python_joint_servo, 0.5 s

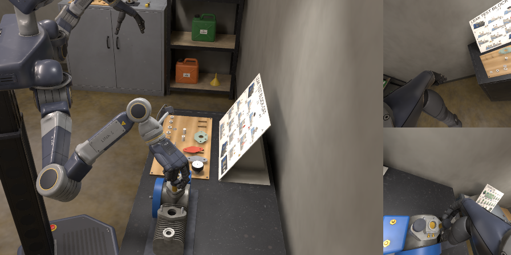R joints 88 66 -57 105 40 -101 44, 394 -529 178, 1 -1 -100, 60 -80 1, 22, tips 15 29 124, 24 63 125, 6 68 126, -10 43 56, -22 42 51. L joints 71 101 -42 103 91 -103 35, 422 299 359, 0 0 -100, -100 0 0, 96, tips 15 12 123, 21 -106 124, 4 -106 125, -13 -107 122, -28 -104 102. Torso joints 621. Base. Camera 155 -1294 887, 29 79 -55, 95 -32 4
right.servo_j([1.539, 1.160, -0.997, 1.835, 0.699, -1.763, 0.774])
right.gripper.move(0.022)
right.move_thumb(0.015, 0.029, 0.124)
right.move_index(0.024, 0.063, 0.125)
right.move_middle(0.006, 0.068, 0.126)
right.move_ring(-0.010, 0.043, 0.056)
right.move_little(-0.022, 0.042, 0.051)
left.servo_j([1.243, 1.763, -0.739, 1.803, 1.585, -1.798, 0.605])
left.gripper.move(0.096)
left.move_thumb(0.015, 0.012, 0.123)
left.move_index(0.021, -0.106, 0.124)
left.move_middle(0.004, -0.106, 0.125)
left.move_ring(-0.013, -0.107, 0.122)
left.move_little(-0.028, -0.104, 0.102)
torso.move(0.621)
base.move(0.000, 0.000, 0.000)

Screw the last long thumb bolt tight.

right.servo_j([1.538, 1.160, -0.998, 1.833, 0.701, -1.762, 0.772])
right.gripper.move(0.037)
right.move_thumb(0.014, 0.021, 0.124)
right.move_index(0.024, 0.073, 0.126)
right.move_middle(0.007, 0.073, 0.125)
right.move_ring(-0.010, 0.040, 0.064)
right.move_little(-0.021, 0.040, 0.056)
left.servo_j([1.241, 1.764, -0.742, 1.800, 1.583, -1.797, 0.604])
base.move(0.000, 0.000, -0.001)
